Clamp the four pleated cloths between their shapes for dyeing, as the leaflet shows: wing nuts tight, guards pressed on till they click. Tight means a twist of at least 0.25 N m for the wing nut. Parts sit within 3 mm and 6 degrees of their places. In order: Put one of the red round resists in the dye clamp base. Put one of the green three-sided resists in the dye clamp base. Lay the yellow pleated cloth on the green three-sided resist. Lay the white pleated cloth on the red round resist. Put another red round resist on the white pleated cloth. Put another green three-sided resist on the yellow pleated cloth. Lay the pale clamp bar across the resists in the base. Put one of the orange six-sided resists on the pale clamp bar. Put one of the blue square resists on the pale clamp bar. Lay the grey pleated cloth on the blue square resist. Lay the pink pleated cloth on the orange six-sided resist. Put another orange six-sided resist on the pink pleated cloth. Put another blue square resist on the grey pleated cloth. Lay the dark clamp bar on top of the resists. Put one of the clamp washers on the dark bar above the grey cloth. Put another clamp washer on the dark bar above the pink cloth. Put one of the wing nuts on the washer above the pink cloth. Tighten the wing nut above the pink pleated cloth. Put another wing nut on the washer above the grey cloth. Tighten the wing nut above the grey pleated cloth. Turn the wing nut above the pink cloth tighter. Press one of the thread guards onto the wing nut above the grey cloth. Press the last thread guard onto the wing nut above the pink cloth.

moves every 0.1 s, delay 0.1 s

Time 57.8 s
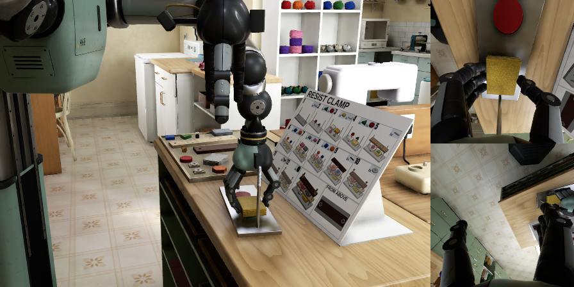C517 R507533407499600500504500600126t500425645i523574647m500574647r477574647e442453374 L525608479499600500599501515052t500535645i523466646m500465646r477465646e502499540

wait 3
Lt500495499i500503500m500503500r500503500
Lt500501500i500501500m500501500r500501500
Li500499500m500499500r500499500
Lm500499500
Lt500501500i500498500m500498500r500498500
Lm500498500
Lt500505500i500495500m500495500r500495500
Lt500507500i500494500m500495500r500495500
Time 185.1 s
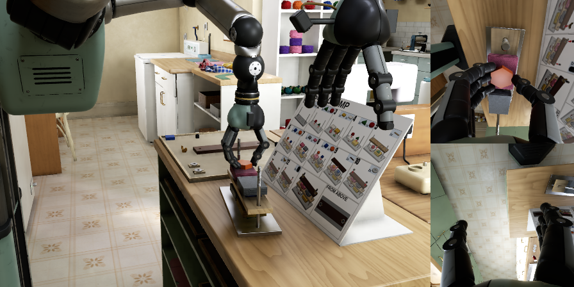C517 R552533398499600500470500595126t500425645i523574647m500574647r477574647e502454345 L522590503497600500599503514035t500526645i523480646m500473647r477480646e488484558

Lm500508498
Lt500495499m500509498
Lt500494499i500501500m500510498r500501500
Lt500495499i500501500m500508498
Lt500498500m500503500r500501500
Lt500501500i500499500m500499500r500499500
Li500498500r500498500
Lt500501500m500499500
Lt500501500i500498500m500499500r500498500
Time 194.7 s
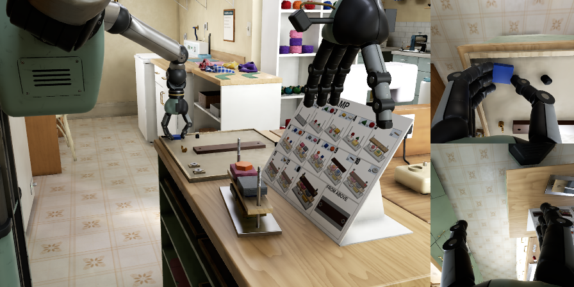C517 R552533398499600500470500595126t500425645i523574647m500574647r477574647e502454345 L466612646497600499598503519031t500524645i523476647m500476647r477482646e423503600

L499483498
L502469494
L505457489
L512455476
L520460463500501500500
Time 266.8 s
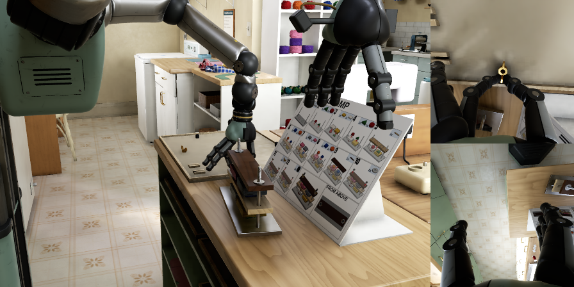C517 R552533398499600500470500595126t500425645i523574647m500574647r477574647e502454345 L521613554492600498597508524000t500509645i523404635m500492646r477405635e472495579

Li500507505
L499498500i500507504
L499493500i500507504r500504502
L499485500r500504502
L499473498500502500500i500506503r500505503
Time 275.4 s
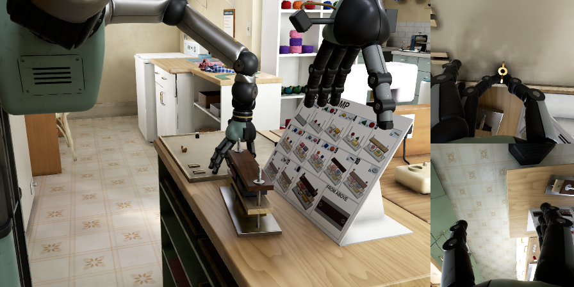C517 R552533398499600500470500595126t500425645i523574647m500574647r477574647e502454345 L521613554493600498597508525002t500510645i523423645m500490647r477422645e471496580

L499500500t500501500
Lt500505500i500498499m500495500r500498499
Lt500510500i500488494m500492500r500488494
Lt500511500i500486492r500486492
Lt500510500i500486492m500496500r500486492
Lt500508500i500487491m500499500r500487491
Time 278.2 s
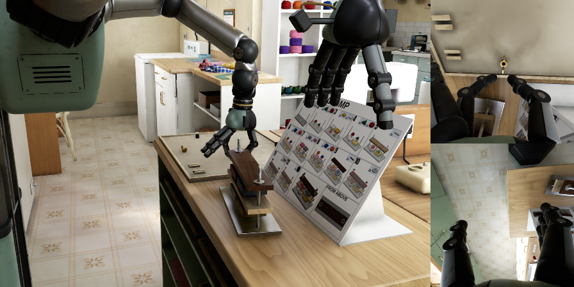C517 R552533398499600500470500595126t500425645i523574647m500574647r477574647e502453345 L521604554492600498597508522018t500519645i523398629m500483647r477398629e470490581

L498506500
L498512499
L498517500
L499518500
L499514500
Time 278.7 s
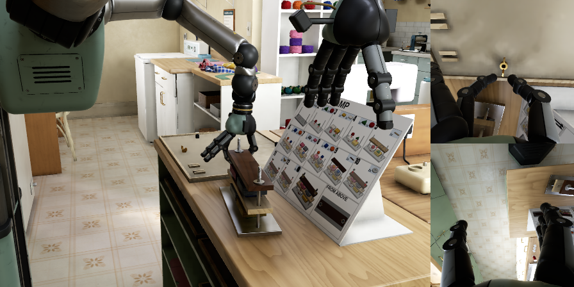C517 R552533398499600500470500595126t500425645i523574647m500574647r477574647e502453345 L521609554492600498597508522018t500519645i523398629m500483647r477398629e471494580

L498508500
L499503500
hold
hold
L498500500500501500500
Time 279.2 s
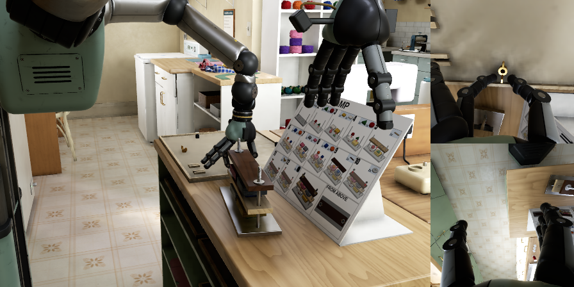C517 R552533398499600500470500595126t500425645i523574647m500574647r477574647e502453345 L521612554493600499597508522018t500519645i523398629m500483647r477398629e472496580

hold
hold
hold
L499499500
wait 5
L499499499
hold
hold
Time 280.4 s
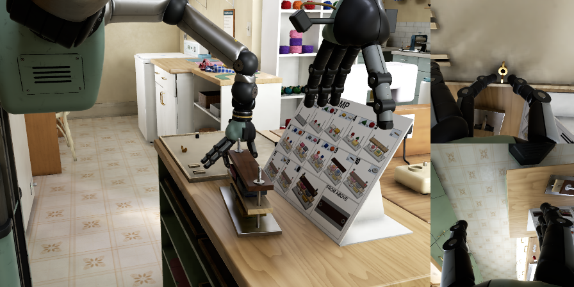C517 R552533398499600500470500595126t500425645i523574647m500574647r477574647e502453345 L521612554492600499597508522018t500519645i523398629m500483647r477398629e472495579

hold
Lt500496500m500504500
Lt500495500m500505500
Lt500495500m500505500
Lt500495500m500505500
Lt500495500m500505500
Lt500495500m500505500
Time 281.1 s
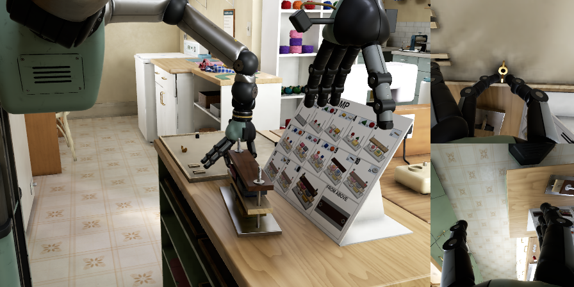C517 R552533398499600500470500595126t500425645i523574647m500574647r477574647e502453345 L521612553492600499597508522007t500514645i523398629m500489647r477398629e472495579

Lt500495500m500505500
Lt500495500m500505500
Lt500498499m500504498
Lt500495498i500503502m500508496r500502501
Lt500493496i500506505m500513493r500505504
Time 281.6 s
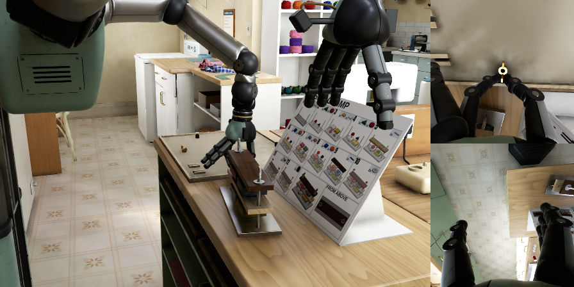C517 R552533398499600500470500595126t500425645i523574647m500574647r477574647e502453345 L521612553492600499597508522000t500510645i523398630m500492647r477398630e472495579

Lt500492496i500506505r500506505
Lt500491496i500506505m500514494r500506505
L499496500i500506505r500506505
L499490500i500507505r500506505
L499479499i500507504r500507505
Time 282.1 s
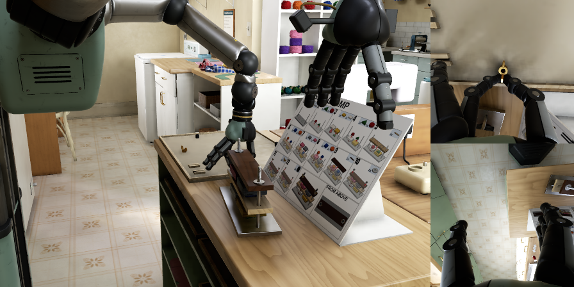C517 R552533398499600500470500595126t500425645i523574647m500574647r477574647e502453345 L521611554492600499597508522000t500509645i523407637m500493647r477406637e471494580

L499467497500502500500i500507504r500506504e497479501
L497457491500508500500i500507504r500503502
L496451483500516500500i500507504r500503502
L495452474500524500500i500507504r500503502
L494456467501530500500
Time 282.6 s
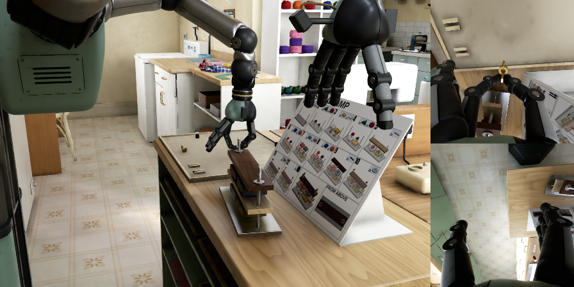C517 R552533398499600500470500595126t500425645i523574647m500574647r477574647e502454345 L520589547493600500600507499000t500509645i523418643m500493647r477413641e469480580

L493460463501533501500i500504502r500501500
L493465462500534501500e510472481
L493469464500534501500e509474481
L492470465500534501500r500503502e509476480
L493477469500529501500i500501500r500505503e508481482
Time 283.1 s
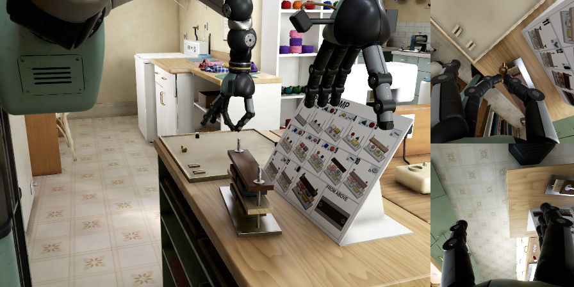C517 R552533398499600500470500595126t500425645i523574647m500574647r477574647e502454345 L517570527494600505580508440000t500509645i523421645m500493647r477414641e473466570

L494486474500524500500e508487484
L496495482499517500500r500501500
L498504492499508500500
L498507499r500501500
hold
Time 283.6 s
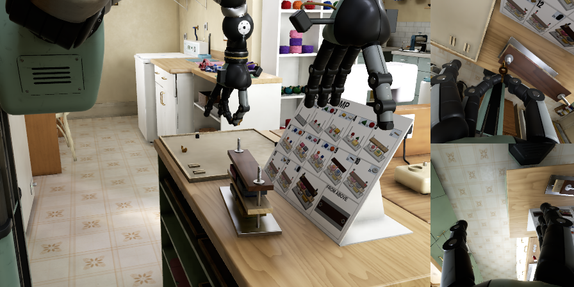C517 R552534398499600500470500595126t500425645i523574647m500574647r477574647e502454345 L515568519495600507561508422000t500509645i523422645m500493647r477418643e476463566

Lr500504502
hold
hold
L502505495
L504511492
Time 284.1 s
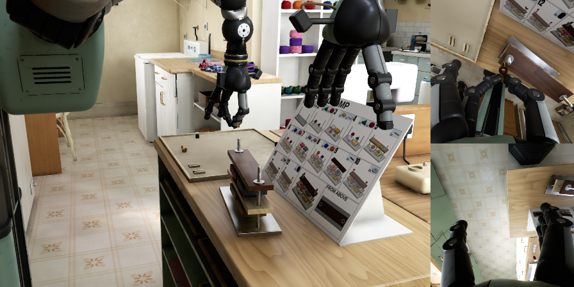C517 R552533398499600500470500595126t500425645i523574647m500574647r477574647e502454345 L515568519495600506562508422000t500509645i523422645m500493647r477421645e477464565

L503512494
L501509498
L498507500
L498504501
L498504501
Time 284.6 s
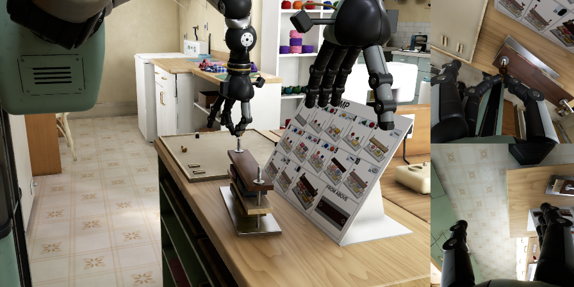C517 R552533398499600500470500595126t500425645i523574647m500574647r477574647e502454345 L517574516495600506562508422000t500509645i523422645m500493647r477422645e479467564

L499503501
L499503501
L499502501
L498502501
hold
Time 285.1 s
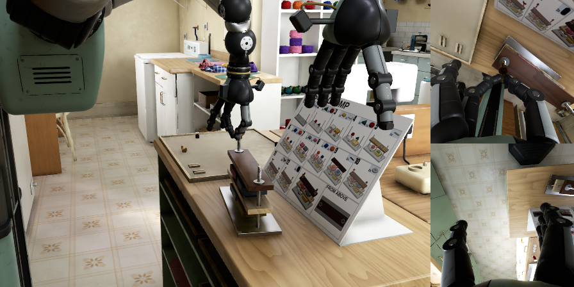C517 R552534398499600500470500595126t500425645i523574647m500574647r477574647e502454345 L517576517495600506562508422000t500509645i523422645m500493647r477422645e480468564

hold
L499499500
hold
hold
L498497500
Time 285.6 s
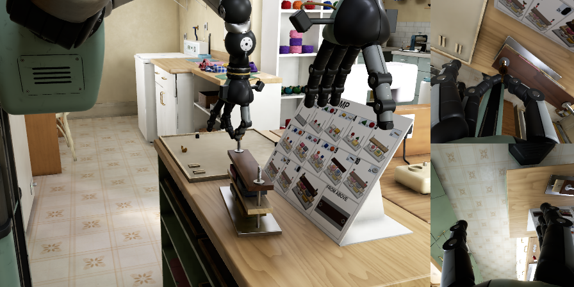C517 R552533398499600500470500595126t500425645i523574647m500574647r477574647e502454345 L517576517495600506562508422000t500509645i523422645m500493647r477422645e480468564

L497494500
L497493500
L498495500
hold
L499499501
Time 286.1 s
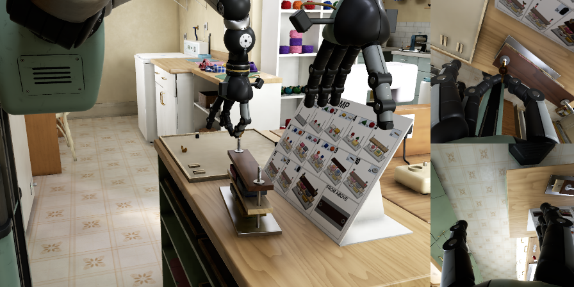C517 R552533398499600500470500595126t500425645i523574647m500574647r477574647e502454345 L516574516495600506562508422000t500509645i523422645m500493647r477422645e479467564

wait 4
L498499501
hold
hold
hold
L498492501500499500500
L496487505500496500500
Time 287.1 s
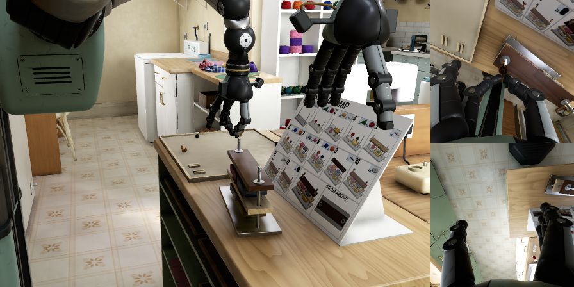C517 R552534398499600500470500595126t500425645i523574647m500574647r477574647e502454345 L516572517495600506563508423000t500509645i523422645m500493647r477422645e479466564

L489494518500486500500
L483507533500475500500
L482520544500467500500e477516531
L487527548500463500500e477520530
L500529546500461500500e484524523
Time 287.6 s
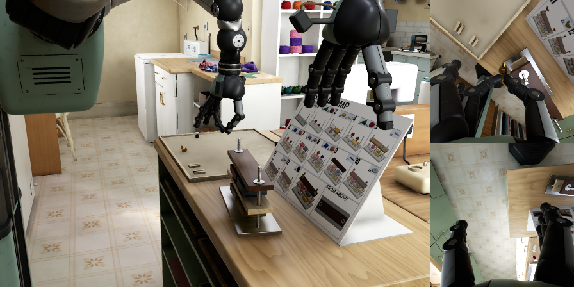C517 R552533398499600500470500595126t500425645i523574647m500574647r477574647e502454345 L510578534493600504591508459000t500509645i523422645m500493647r477422645e468471577

L512529543500462500500e492526515
L521532538500465500500e501524506
L524536533501469500500e508525500
L518537523501479500500
L510535512500489499500
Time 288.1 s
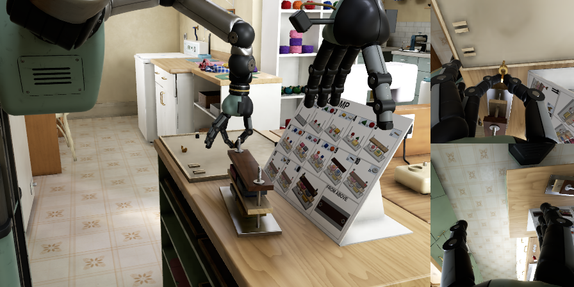C517 R552534398499600500470500595126t500425645i523574647m500574647r477574647e502454345 L520597553491600499598509518000t500509645i523422645m500493647r477422645e469485581

L503525504500496499500
L500515500
L499506499
L499501499500500499500
hold
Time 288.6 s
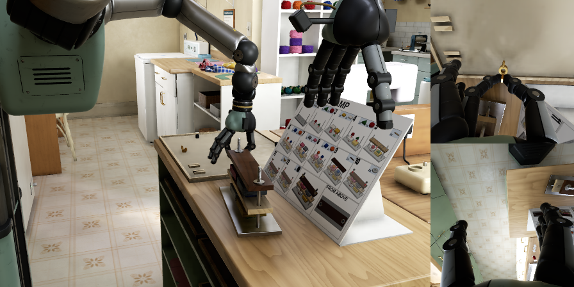C517 R552533398499600500470500595126t500425645i523574647m500574647r477574647e502454345 L521605554492600499597508522000t500509645i523422645m500493647r477422645e470490580

L499499500
hold
hold
L499505500
L499511500
L499514500
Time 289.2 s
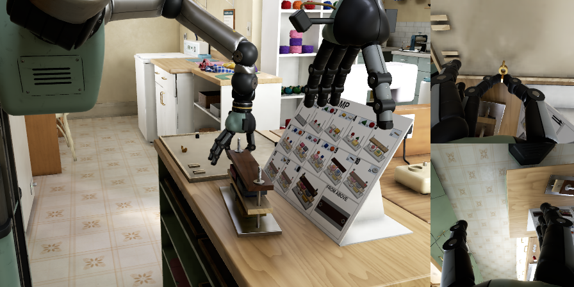C517 R552533398499600500470500595126t500425645i523574647m500574647r477574647e502454345 L521607554492600499597508522000t500509645i523422645m500493647r477422645e471492580

L499514500
L499511500
L500506500
hold
hold
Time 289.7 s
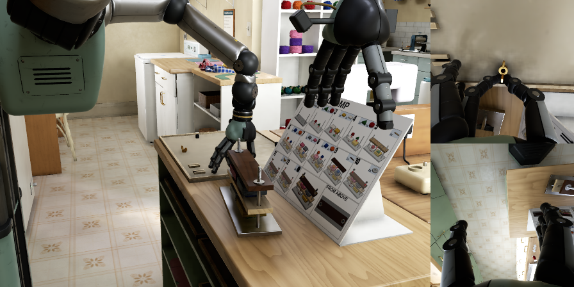C517 R552533398499600500470500595126t500425645i523574647m500574647r477574647e502454345 L521612554492600499597508522000t500509645i523422645m500493647r477422645e472495579

L498499500
hold
Lt500494497m500510495
Lt500498499m500504498
Lt500501500m500499500
hold
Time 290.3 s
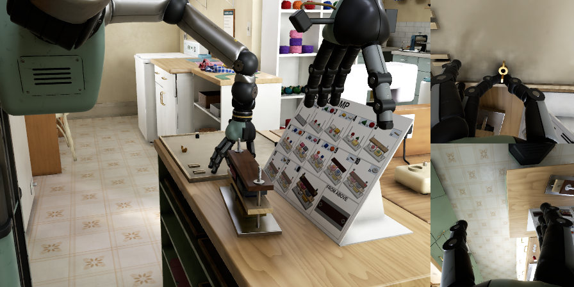C517 R552533398499600500470500595126t500425645i523574647m500574647r477574647e502454345 L521612554492600499597508522000t500510645i523422645m500493647r477422645e472495579

Lt500501500m500499500
Lt500501500
Lt500503500m500497500
Lt500507500i500492496m500493500r500492496
Lt500508500i500484491m500493500r500486492
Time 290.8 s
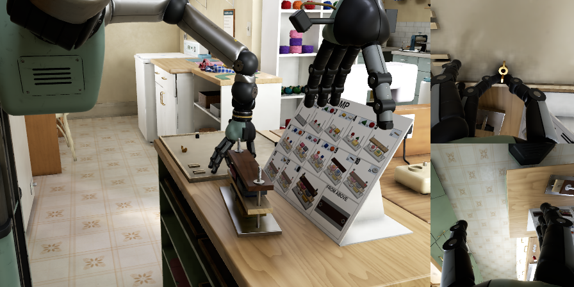C517 R552533398499600500470500595126t500425645i523574647m500574647r477574647e502454345 L521612554492600499597508522005t500512645i523422645m500490647r477422645e472495579

Lt500505500i500483490r500483489
Li500484490r500484489
Li500489492r500488491
Li500493494
Li500496496r500496497
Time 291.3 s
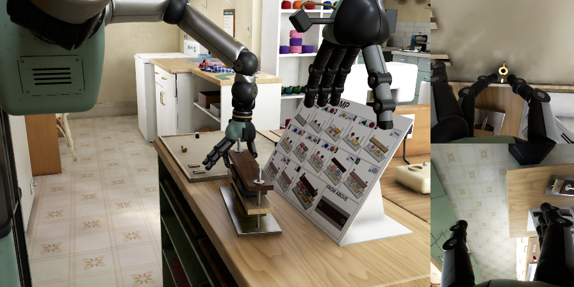C517 R552533398499600500470500595126t500425645i523574647m500574647r477574647e502454345 L521612554492600499597508522016t500518645i523401632m500484647r477400632e472495579

hold
hold
L499495500
L499490500
L499483499r500498498
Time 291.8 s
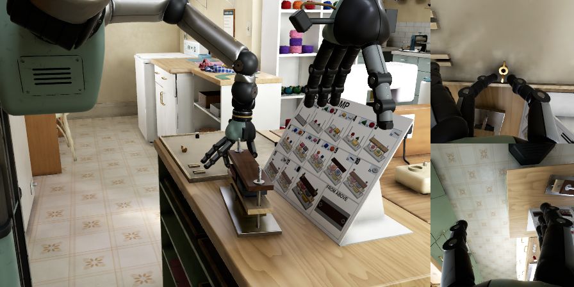C517 R552533398499600500470500595126t500425645i523574647m500574647r477574647e502454345 L521611554492600499597508522017t500518645i523398629m500484647r477399631e471494580

L499480499
L499483500501500500500
L499490500
L500495500
L499498500
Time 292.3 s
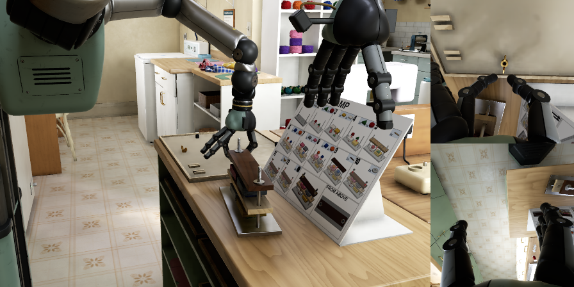C517 R552533398499600500470500595126t500425645i523574647m500574647r477574647e502454345 L521604553492600499597508522017t500518645i523398629m500484647r477399631e470490580

hold
hold
L498499501499501500500t500501500m500499500
L498499502
L498500502499501499500
hold
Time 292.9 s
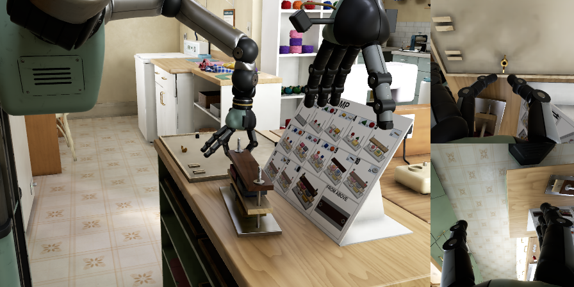C517 R552533398499600500470500595126t500425645i523574647m500574647r477574647e502454345 L521603554492600499598508520018t500518645i523398629m500483647r477399631e469490581

L499500500500500500500
hold
hold
hold
hold
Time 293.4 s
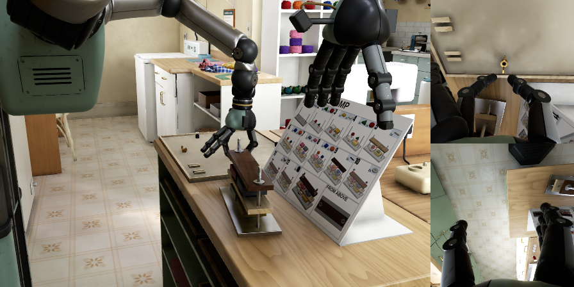C517 R552533398499600500470500595126t500425645i523574647m500574647r477574647e502454345 L521604554492600498598508520018t500519645i523398629m500483647r477399631e469490581

L498505500
L499512500501501500500
L499517500e508506495
L500517500e507509495
L499513500e504511497
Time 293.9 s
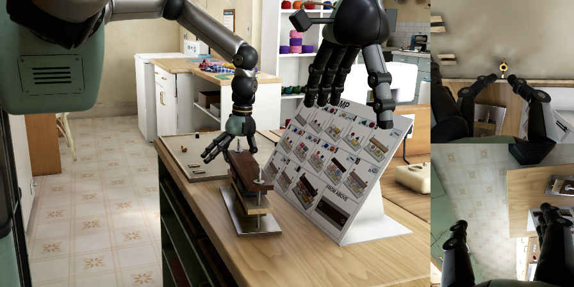C517 R552534398499600500470500595126t500425645i523574647m500574647r477574647e502454345 L521611554492600499598508519018t500519645i523398629m500483647r477399631e472493579

L499508500e502510501
hold
L498500500
hold
L499500500
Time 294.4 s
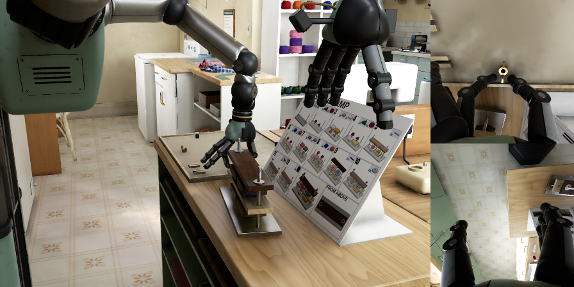C517 R552533398499600500470500595126t500425645i523574647m500574647r477574647e502454345 L521612554492600499598508519018t500519645i523398629m500483647r477399631e472496580

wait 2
Lt500496500m500505500r500498498
Lt500495500m500506500
Lm500506500
Lt500495500m500506499
Lt500495500m500506499
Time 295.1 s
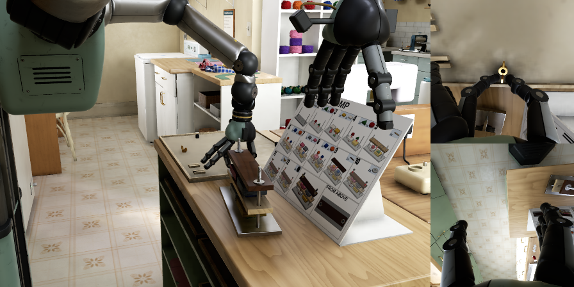C517 R552533398499600500470500595126t500425645i523574647m500574647r477574647e502454345 L521613554492600499598508519007t500514645i523398629m500489647r477400631e472496580

Lt500495500m500506500
Lt500495500m500505500
Lt500499499m500501499
Lt500496498i500501501m500506496r500499499
Lt500494496i500503503m500511494r500502502
